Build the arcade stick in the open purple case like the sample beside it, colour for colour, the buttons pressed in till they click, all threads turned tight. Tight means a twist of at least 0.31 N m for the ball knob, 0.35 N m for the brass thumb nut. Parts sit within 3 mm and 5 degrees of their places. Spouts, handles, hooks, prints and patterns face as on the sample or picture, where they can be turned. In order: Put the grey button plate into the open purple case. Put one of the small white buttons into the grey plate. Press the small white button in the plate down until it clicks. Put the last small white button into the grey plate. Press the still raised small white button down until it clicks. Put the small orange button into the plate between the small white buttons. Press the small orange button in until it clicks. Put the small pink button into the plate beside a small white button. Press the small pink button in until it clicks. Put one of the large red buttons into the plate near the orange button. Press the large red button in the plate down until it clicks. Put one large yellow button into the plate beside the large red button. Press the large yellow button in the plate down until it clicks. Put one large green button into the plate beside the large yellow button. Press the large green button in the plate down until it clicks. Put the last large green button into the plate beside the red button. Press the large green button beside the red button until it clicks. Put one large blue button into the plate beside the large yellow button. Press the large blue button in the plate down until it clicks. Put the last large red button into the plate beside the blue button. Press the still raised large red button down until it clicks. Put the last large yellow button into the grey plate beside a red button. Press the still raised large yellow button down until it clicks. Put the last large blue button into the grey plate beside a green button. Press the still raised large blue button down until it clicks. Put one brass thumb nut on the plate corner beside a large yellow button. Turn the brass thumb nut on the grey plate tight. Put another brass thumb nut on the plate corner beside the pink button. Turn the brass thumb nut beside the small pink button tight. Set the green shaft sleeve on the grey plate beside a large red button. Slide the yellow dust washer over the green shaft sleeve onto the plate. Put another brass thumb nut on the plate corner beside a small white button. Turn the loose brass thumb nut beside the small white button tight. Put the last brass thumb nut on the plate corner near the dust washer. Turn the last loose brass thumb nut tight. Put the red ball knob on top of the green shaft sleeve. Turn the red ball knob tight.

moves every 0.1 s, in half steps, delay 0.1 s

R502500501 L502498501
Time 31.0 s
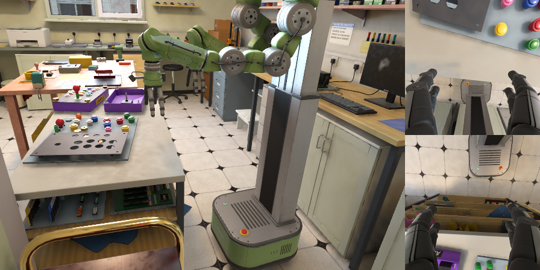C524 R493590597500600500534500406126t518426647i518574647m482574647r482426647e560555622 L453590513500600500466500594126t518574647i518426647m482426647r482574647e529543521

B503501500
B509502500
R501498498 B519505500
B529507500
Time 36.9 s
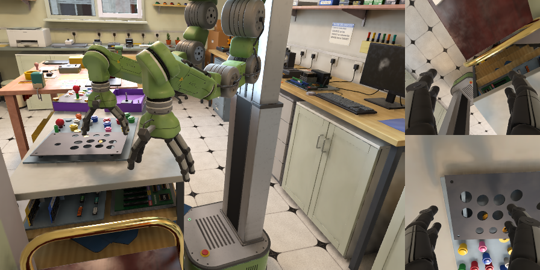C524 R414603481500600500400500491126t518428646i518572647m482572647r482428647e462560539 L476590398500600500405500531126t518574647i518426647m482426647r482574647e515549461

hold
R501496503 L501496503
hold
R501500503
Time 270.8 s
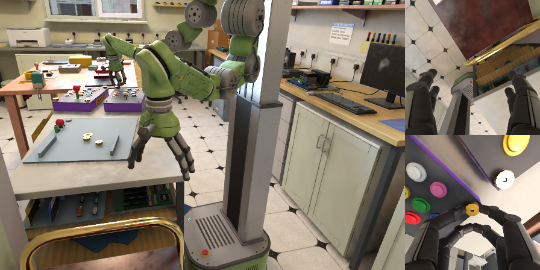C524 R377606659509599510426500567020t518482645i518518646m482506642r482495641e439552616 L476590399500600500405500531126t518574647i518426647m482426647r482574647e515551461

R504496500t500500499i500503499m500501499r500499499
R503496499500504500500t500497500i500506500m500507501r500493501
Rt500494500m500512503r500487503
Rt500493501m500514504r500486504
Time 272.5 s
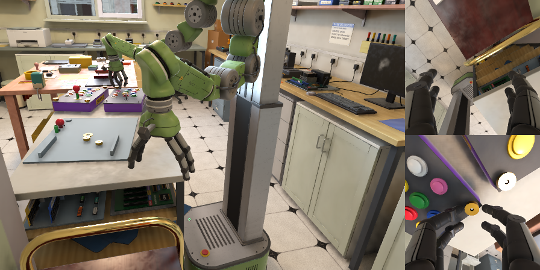C524 R377606660507599512413501550034t518475646i518525647m482525646r482475646e439552616 L476590399500600500405500531126t518574647i518426647m482426647r482574647e515551461

R487498501499384502500
R487498499499384502500
R489498495500384500500
R489498491502382501500
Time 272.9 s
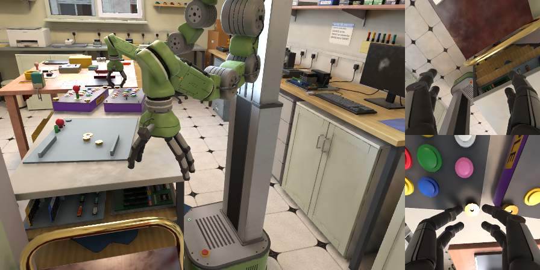C524 R373606661496599513404500472034t518475646i518525647m482525646r482475646e442555615 L476590399500600500405500531126t518574647i518426647m482426647r482574647e515551461

R489496489502384501500
R494498484500384500500
R496496485500384500500
R500498485500384500500
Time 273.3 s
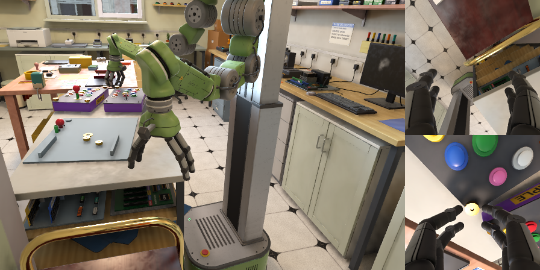C524 R370606658488599507456501410034t518475646i518525647m482525646r482475646e444556615 L476590399500600500405500531126t518574647i518426647m482426647r482574647e515551461

R504498485500384500500
R507498483500384500500
R509498484500384500500
R510496487500382500500
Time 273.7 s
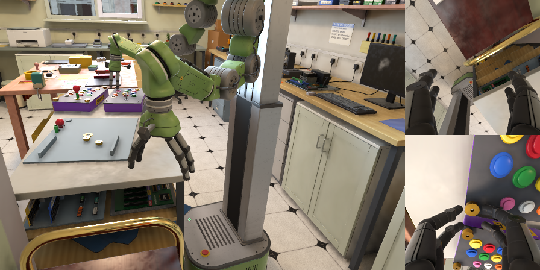C524 R371606654488599494546500411034t518475646i518525647m482525646r482475646e443552617 L476590399500600500405500531126t518574647i518426647m482426647r482574647e515551461

R514496488500382500500
R517496492500384500500
R518498494500384500500
R518496499500384500500
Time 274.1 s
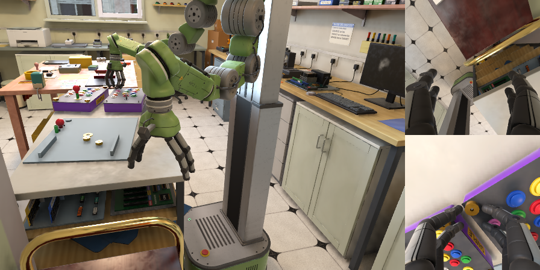C524 R373606652496599487596500474034t518475646i518525647m482525646r482475646e441546619 L476590399500600500405500531126t518574647i518426647m482426647r482574647e515551461

R518498499500382500500
R516496503500384500500
R515498504500388500500
R512496507500410500500
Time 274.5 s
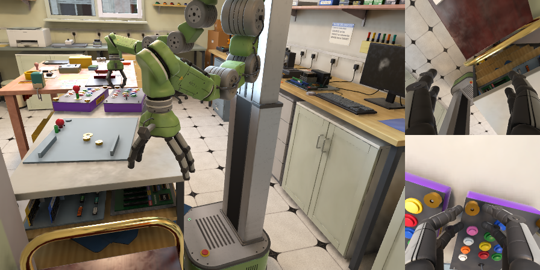C524 R376606652506599488590500545034t518475646i518525647m482525646r482475646e438541620 L476590399500600500405500531126t518574647i518426647m482426647r482574647e515551461

R508498506500436500500t500502500i500497500m500497500r500502500
R507498505500462500500t500508500i500491500m500492500r500508500
R504498502500482500500t500512500i500488500m500489500r500511500
R503498499500494500500t500504499i500493498m500494499r500506499
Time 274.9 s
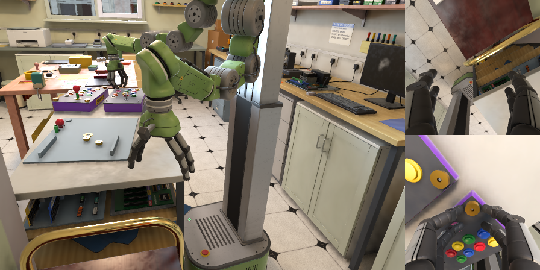C524 R378606654512599492557500582029t518477646i518523647m482522647r482477646e437538619 L476590399500600500405500531126t518574647i518426647m482426647r482574647e515551461

R503498499t500518492i500473487m500474488r500525489
Rt500533479i500453466m500457469r500542470
Rt500541470i500445452m500452456r500548457
Rm500461464r500540464
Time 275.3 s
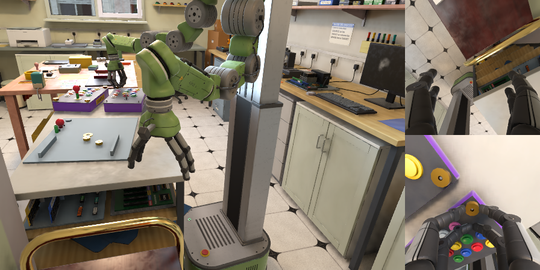C524 R378606654512599492555500583019t518482646i518517646m482504641r482494641e437538619 L476590399500600500405500531126t518574647i518426647m482426647r482574647e515551461

Rt500542471i500445452m500460465r500541465
R502494496501526503500
R497494492501572503500t501541472
R491494490500606500500
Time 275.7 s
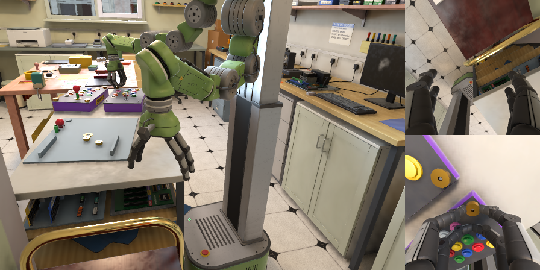C524 R378606654511599492560500580018t518484645i518517645m482504640r482495640e437538619 L476590399500600500405500531126t518574647i518426647m482426647r482574647e515551461

R488494493500620500500
R485494496500622500500
R484494497502622501500
R484494502501622503500
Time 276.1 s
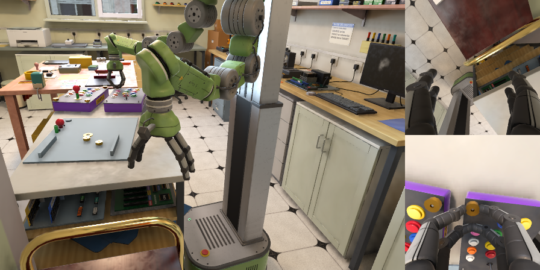C524 R374606652501599486600499502018t519484645i518518645m482504640r482495640e440545620 L476590399500600500405500531126t518574647i518426647m482426647r482574647e515551461

R485494504501622503500
R487494510500622500500
R488494512500620500500
R492494514502622501500
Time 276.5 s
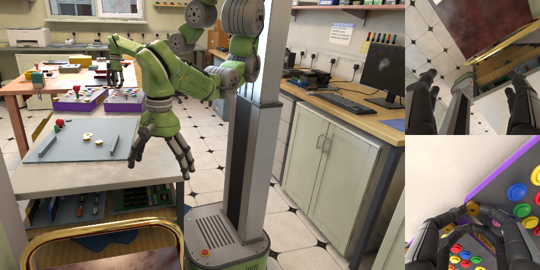C524 R371606654490599490567499425018t519484645i518518645m482504640r482495640e442552618 L476590399500600500405500531126t518574647i518426647m482426647r482574647e515551461

R496494515502622501500
R497494516502622501500
R501494518500622500500
R504494517500622500500
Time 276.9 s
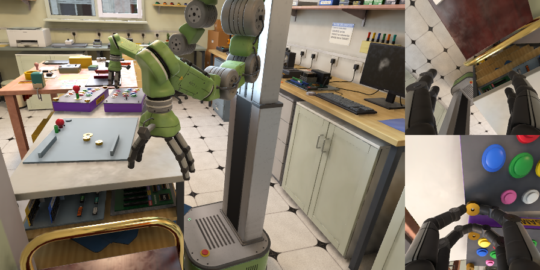C524 R370607657486599500497500400018t520484645i518518645m482504640r482495640e444555616 L476590399500600500405500531126t518574647i518426647m482426647r482574647e515551461

R509494515502622501500
R512494514503622499500
R513494510501622498500
R514494508500622500500
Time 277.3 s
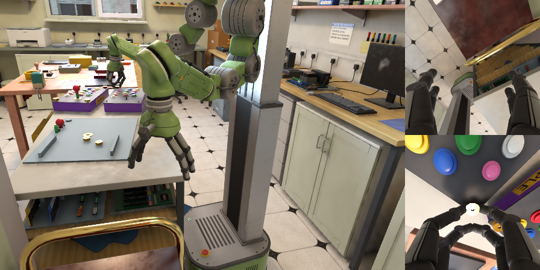C524 R372607660491599511422500437018t520484645i518517645m482504640r482495640e443556615 L476590399500600500405500531126t518574647i518426647m482426647r482574647e515551461

R515494504500622500500
R517494501500622500500
R516494498500622500500
R515494496500606500500t499523489i501465482m500476485r500524485
